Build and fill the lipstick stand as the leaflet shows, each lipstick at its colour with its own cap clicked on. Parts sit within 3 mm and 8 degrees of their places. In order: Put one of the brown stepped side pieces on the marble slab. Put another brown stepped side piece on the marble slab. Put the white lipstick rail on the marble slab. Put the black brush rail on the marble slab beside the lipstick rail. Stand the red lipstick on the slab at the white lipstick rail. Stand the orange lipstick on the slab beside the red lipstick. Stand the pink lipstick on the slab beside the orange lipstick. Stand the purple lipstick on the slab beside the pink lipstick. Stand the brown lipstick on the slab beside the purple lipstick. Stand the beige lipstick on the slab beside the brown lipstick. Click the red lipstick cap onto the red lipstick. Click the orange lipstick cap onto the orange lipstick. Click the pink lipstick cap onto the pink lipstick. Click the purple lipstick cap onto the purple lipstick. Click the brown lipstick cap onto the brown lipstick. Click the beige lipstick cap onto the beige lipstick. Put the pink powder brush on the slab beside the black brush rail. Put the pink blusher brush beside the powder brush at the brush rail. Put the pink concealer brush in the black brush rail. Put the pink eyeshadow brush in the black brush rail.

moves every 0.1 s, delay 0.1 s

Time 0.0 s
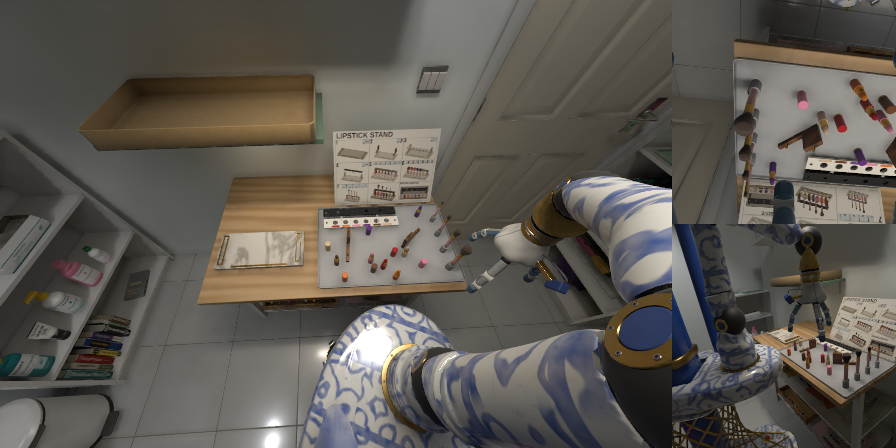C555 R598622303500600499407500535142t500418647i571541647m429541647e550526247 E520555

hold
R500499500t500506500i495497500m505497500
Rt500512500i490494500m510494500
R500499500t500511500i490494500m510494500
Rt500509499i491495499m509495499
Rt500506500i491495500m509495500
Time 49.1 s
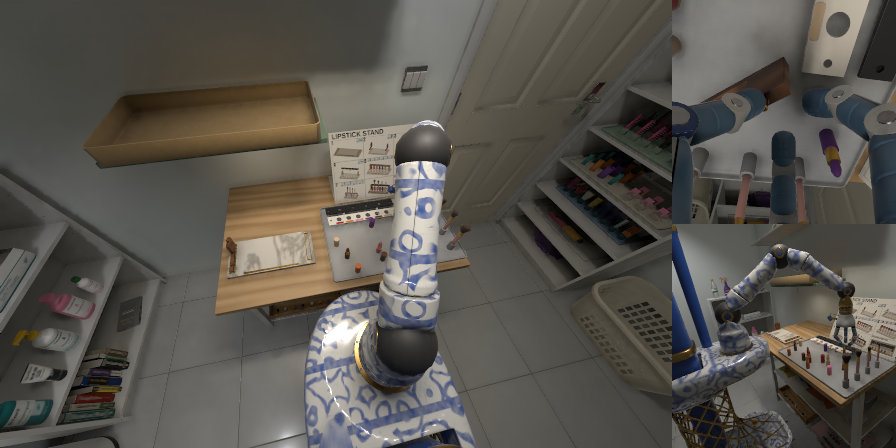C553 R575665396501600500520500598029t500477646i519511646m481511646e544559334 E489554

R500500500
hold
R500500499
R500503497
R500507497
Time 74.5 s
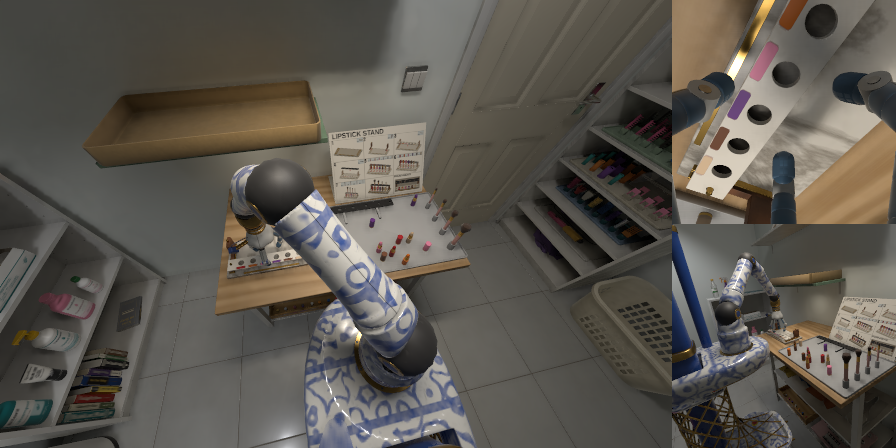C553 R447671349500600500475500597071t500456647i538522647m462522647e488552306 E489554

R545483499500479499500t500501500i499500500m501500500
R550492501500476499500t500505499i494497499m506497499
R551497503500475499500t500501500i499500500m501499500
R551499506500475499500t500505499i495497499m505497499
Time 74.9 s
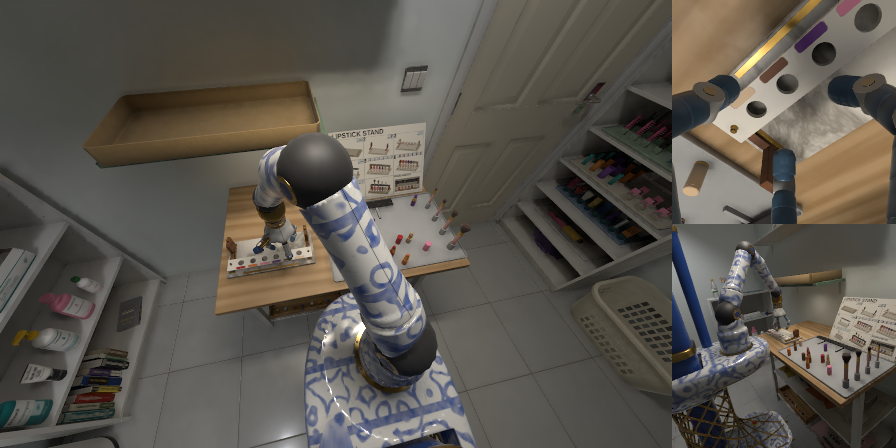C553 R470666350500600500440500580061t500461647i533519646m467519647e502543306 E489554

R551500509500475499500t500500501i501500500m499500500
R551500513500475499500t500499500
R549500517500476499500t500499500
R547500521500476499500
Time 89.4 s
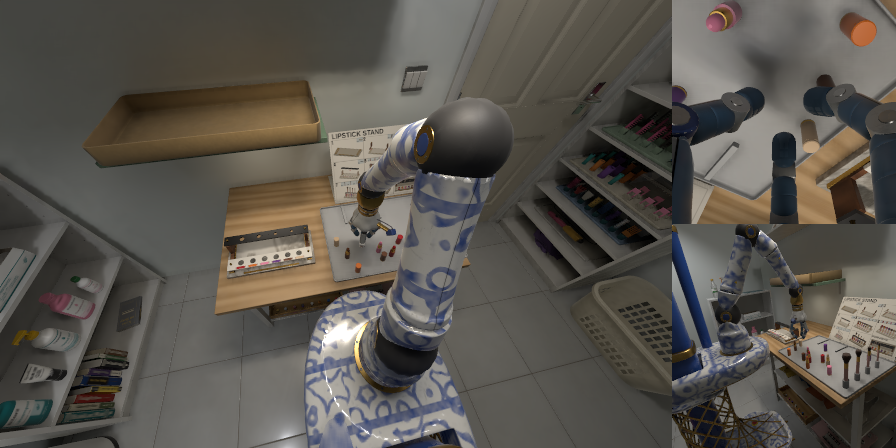C553 R535661355500600500404500471031t500476647i521511647m480512647e542535304 E489554

R550500494500507499500
R547502495500506499500
R540506496500505499500
R528511497500504499500
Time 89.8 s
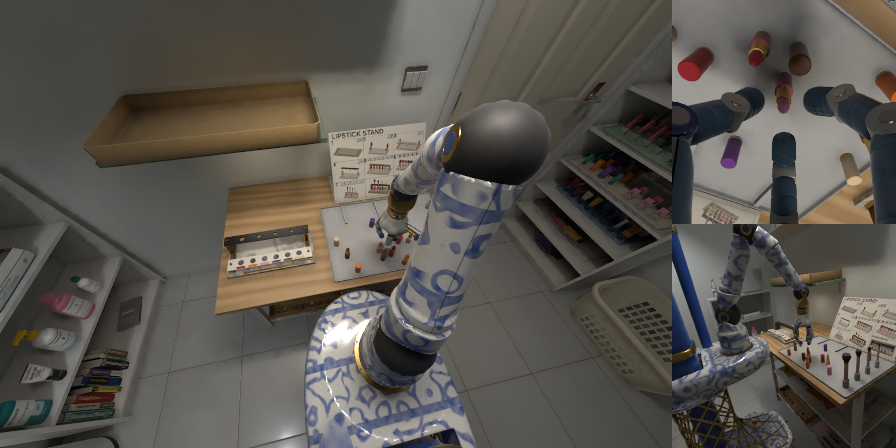C553 R555662352500600500402500480031t500476647i521512647m480512647e549535303 E489554

R516513498
R506510499500501500500
R502505500
hold
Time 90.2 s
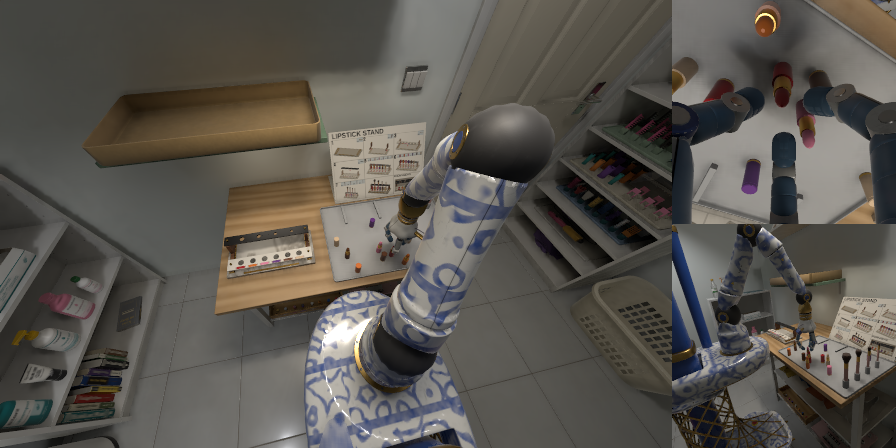C553 R559667352500600500402500482031t500476647i521512647m480512647e552537306 E489554

hold
R500500500
R499503501
R498506502
R499510502500499500500
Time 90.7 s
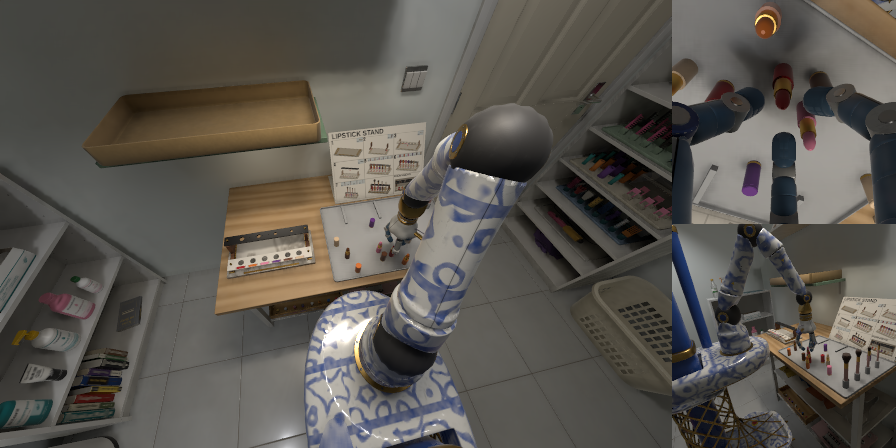C553 R559668352500600500402500482031t500476647i521512647m480512647e552538307 E489554

R500514501t500503500i498499500m503499500
R500516500t500506500i496498500m504497500
R500516500i496498500m504497500
R500512500t500506500i496498500m505497500
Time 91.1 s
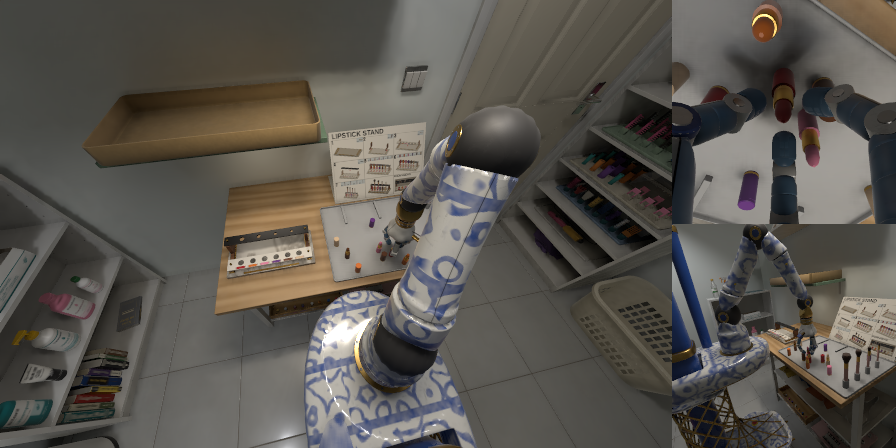C553 R559674352500600500402500481025t500480647i518510647m482510647e554541312 E489554

R500507500t500506500i496498500m505498500
R500503500t500506500i496498500m505498500
Rt500506500i496498500m505497500
Rt500506500i495497500m505497500
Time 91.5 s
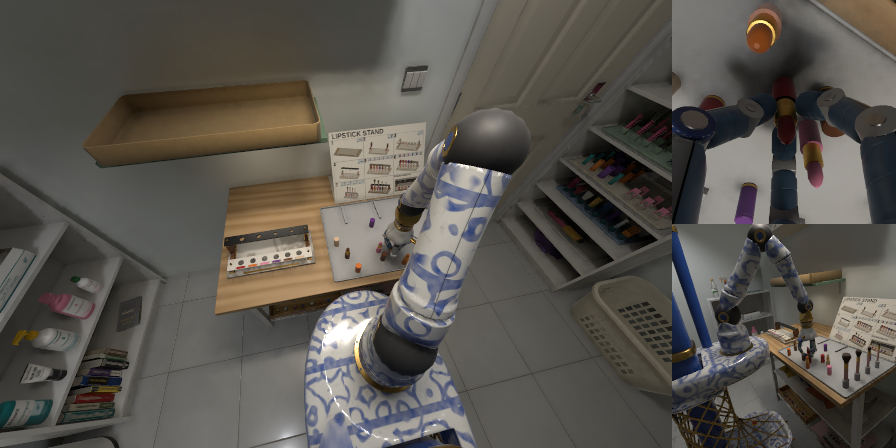C553 R559677353500600500402500481013t500487647i514508647m487508647e554542314 E489554

Rt500502498i497498498m503498498
Rt500506496i493496495m508495495
Rt500509494i488493493m512493492
Rt500510495i487493493m513493492
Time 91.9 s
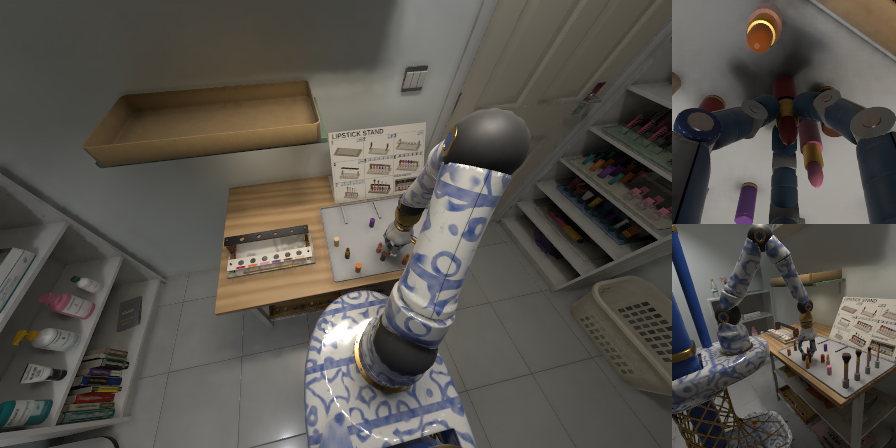C553 R559677353500600500402500481011t500488647i513507646m488507647e554542314 E489554

Rm512493493
R500498500
R500492500
R499483500
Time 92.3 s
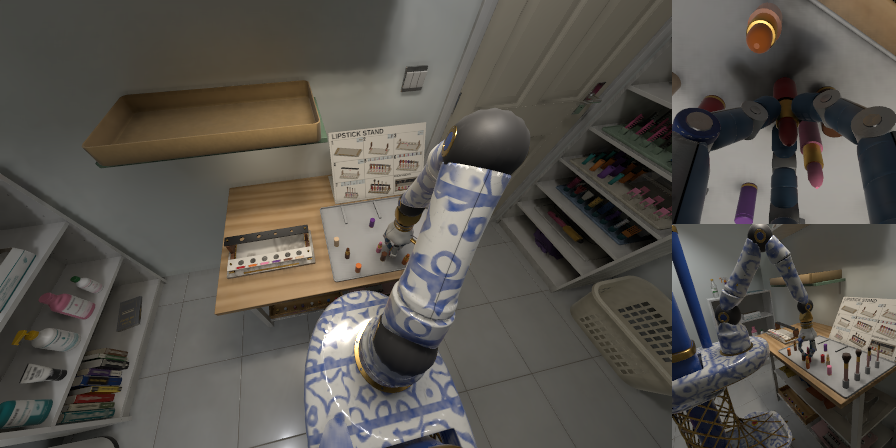C553 R559676352500600500402500481010t500489646i513507646m489507646e554542313 E489554

R494471499e488484479
R487462498
R473464498
R460471497
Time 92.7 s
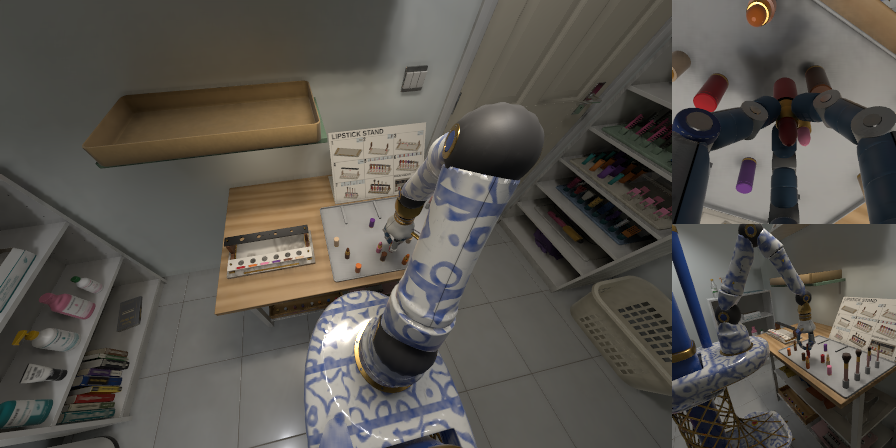C553 R554663352501600501402501481010t500489646i513507646m489507646e547534302 E489554

R450481496
R446489495
R445495496
R444499496
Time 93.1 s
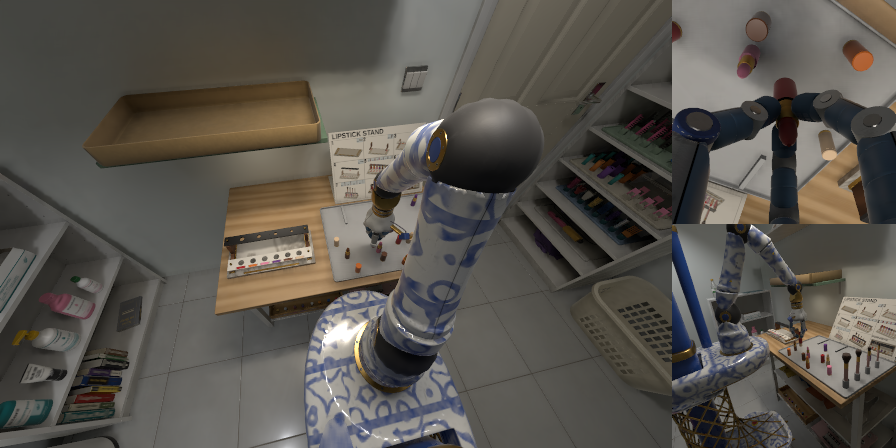C553 R530656351501600500402501481010t500489646i513507646m489507646e538532297 E489554

R444500495
R445500495
R444500495
R445500495
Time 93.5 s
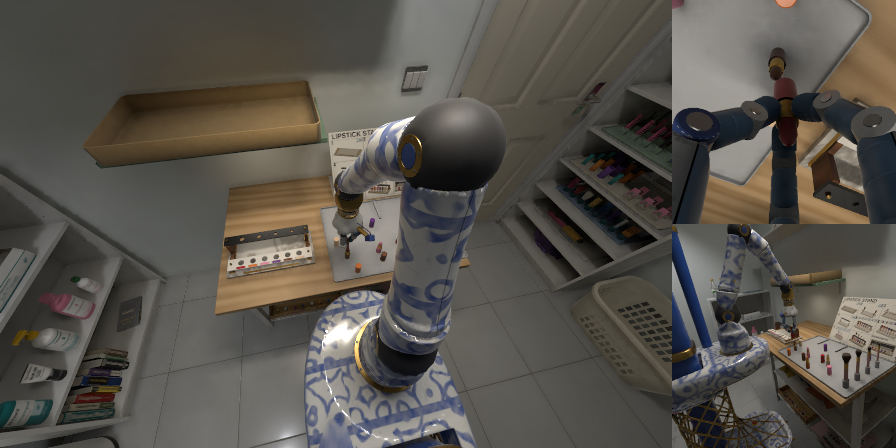C553 R509656349502600500402502481010t500489646i513507646m489507646e531533300 E489554

R445500496
R445500496
R445500495
R445500495
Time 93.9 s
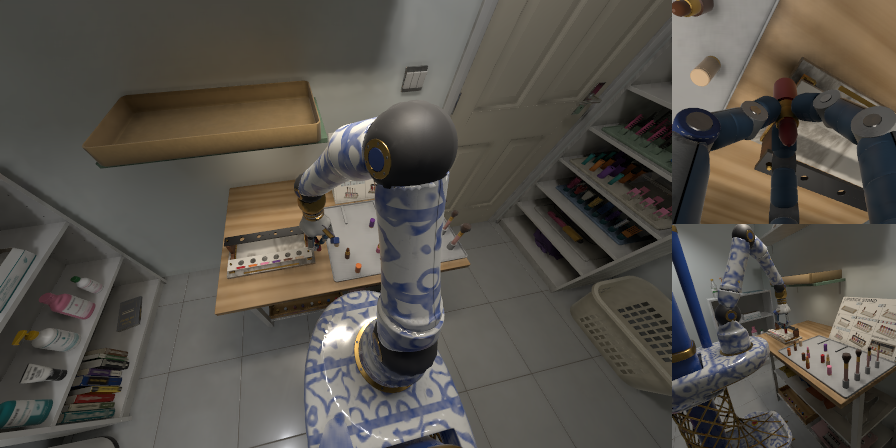C553 R485656348502600500402502481010t500489646i513507646m489507646e521536304 E489554

R445500495
R445499495
R445499495
R446500495
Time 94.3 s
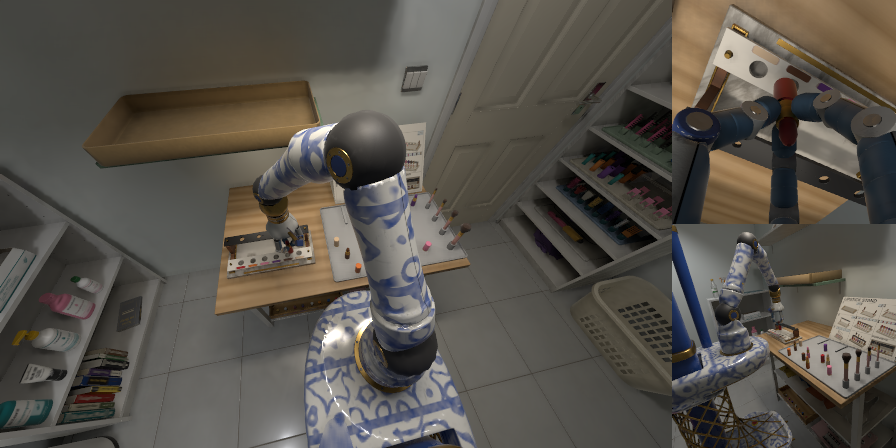C553 R458656346502600500402502481010t500489646i513507646m489507646e509542309 E489554

R445500496
R445500496
R446502495
R448507495
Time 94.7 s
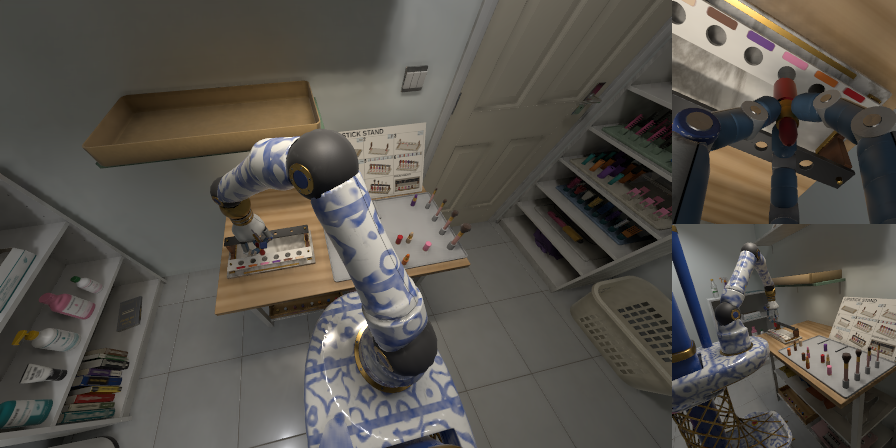C553 R438656344502600500402502481010t500489646i513507646m489507646e495551312 E489554

R458517497
R470526498
R484526499
R495520500501500502500
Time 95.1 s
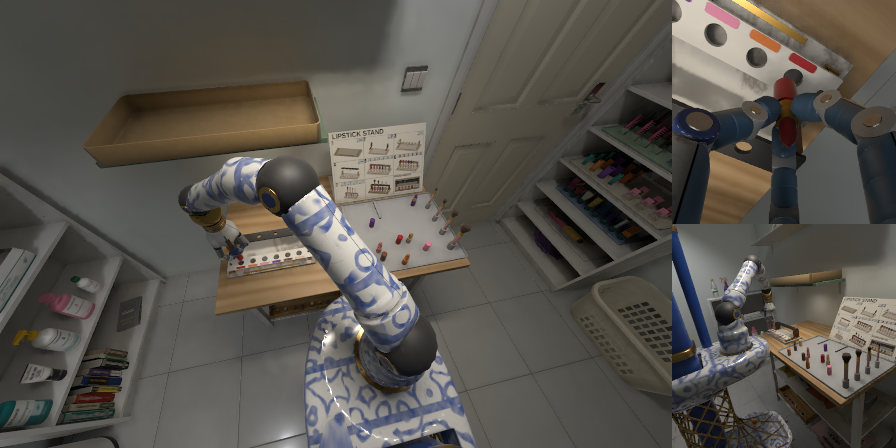C553 R421665343502600501402502481010t500489646i513507646m489507646e485562314 E489554

R501512501
R502506501
hold
hold
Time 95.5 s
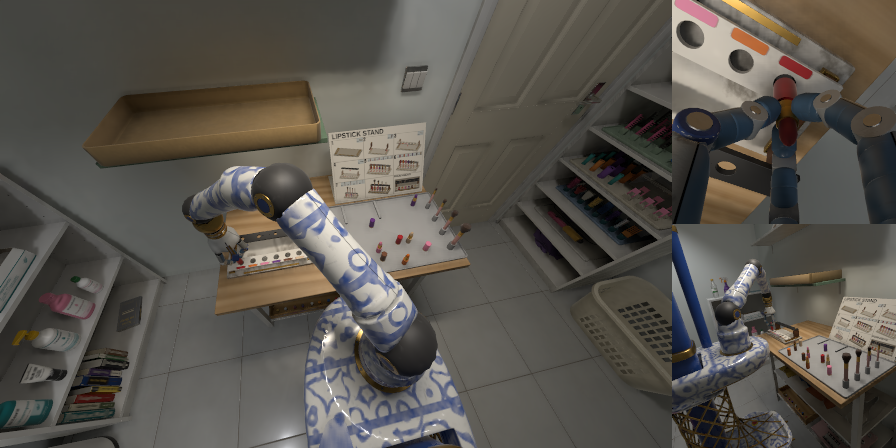C553 R421669343501600501402501481010t500489646i513507646m489507646e484563315 E489554

hold
hold
hold
R500501500500500502500
R501502500500500504500
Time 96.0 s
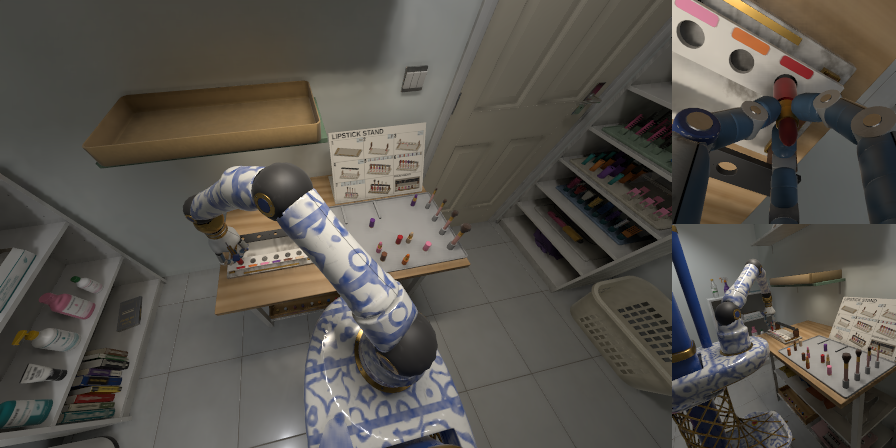C553 R421669343500600501402500481010t500489646i513507646m489507646e485563315 E489554

R501503500500500504500
R500504500
R500505500
R501505500i487495494m513494493
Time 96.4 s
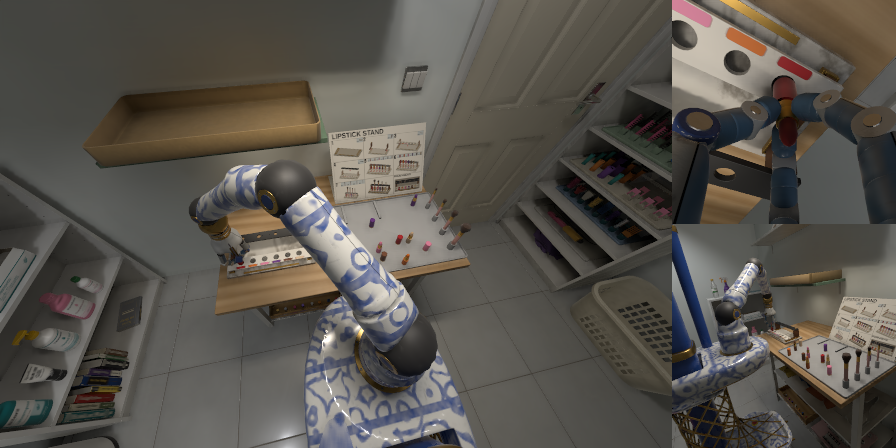C553 R421671343496600501402497481010t500489646i513507646m489507646e485563315 E489554

R501505500
R500505500
R500505500
R500505500
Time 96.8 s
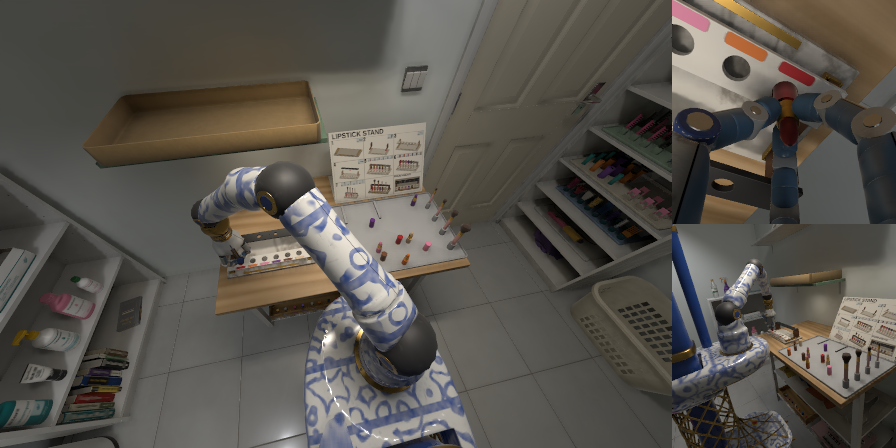C553 R421673343496600501402497481010t500489646i513508646m489507646e485564316 E489554

R500504500
R500504500
hold
R500500500
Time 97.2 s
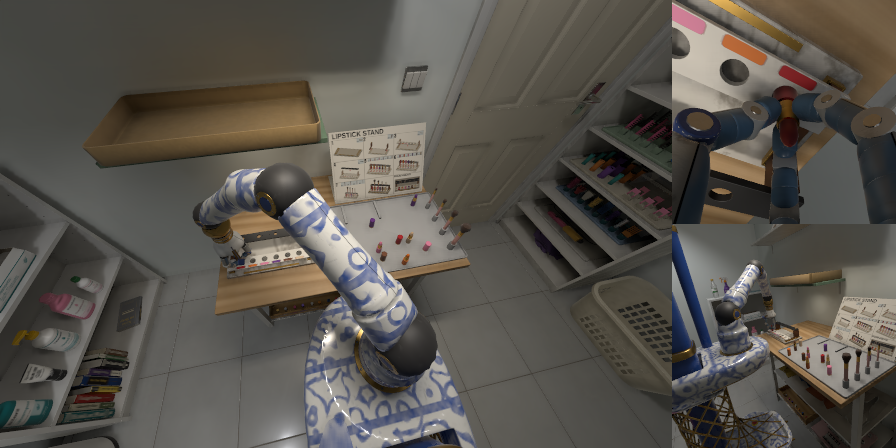C553 R421675343496600501402497481010t500489646i513508646m489507646e484565316 E489554

hold
hold
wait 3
R500500499t500507497i488494494m511494494
Rt500503498i495497497m505497497
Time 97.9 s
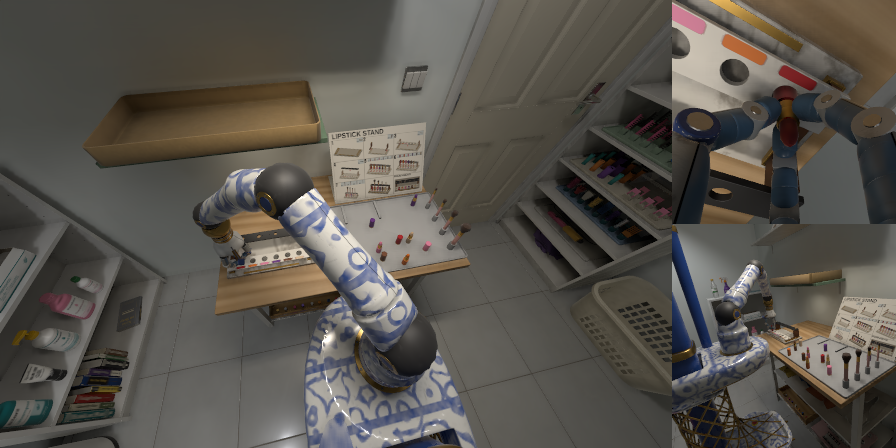C553 R421675343496600501402497481010t500489646i513508646m489507646e484565316 E489554

Rt500499500i500501500m500501500
Ri501501500m499501500
Rt500499500i501501500m499501500
Rt500498500i502501500m498501500
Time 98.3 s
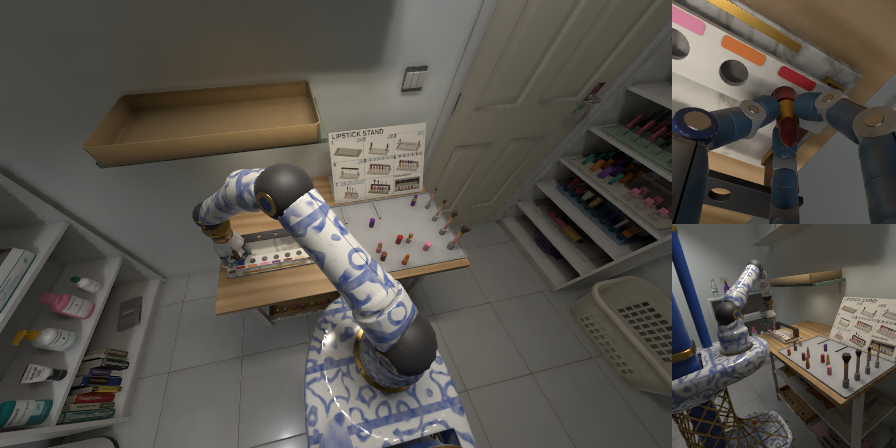C553 R421674343496600501402497481013t500488646i514508647m487508647e484564316 E489554

Rt500496500i503502500m497502500
Rt500496500i503502500
Rt500496500i501501500m498501500
Rt500497500
